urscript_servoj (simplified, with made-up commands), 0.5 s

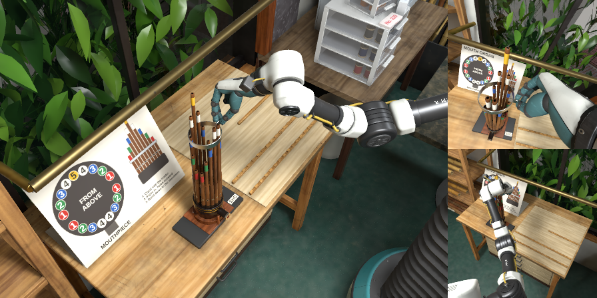R joints 60 29 69 -10 -91 61, 604 -556 385, 36 1 -93, 20 -98 7, 0, tips 15 39 124, 24 53 125, 6 53 125, -10 43 56, -22 42 51. Torso joints 360. Base. Camera 1003 69 1136, -35 -54 -76, -84 55 0
servoj([1.0545, 0.4984, 1.1983, -0.1690, -1.5962, 1.0671])
rq_move(255)
set_thumb([0.015, 0.039, 0.124])
set_index([0.024, 0.053, 0.125])
set_middle([0.006, 0.053, 0.125])
set_ring([-0.010, 0.043, 0.056])
set_little([-0.022, 0.042, 0.051])
set_torso([0.360])
set_base([0.000, 0.000, 0.0000])

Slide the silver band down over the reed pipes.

servoj([0.9403, 0.5068, 1.2316, -0.1421, -1.5367, 1.1261])
set_thumb([0.015, 0.049, 0.121])
set_index([0.023, 0.048, 0.124])
set_middle([0.006, 0.049, 0.123])
set_ring([-0.010, 0.042, 0.056])
set_little([-0.021, 0.041, 0.052])
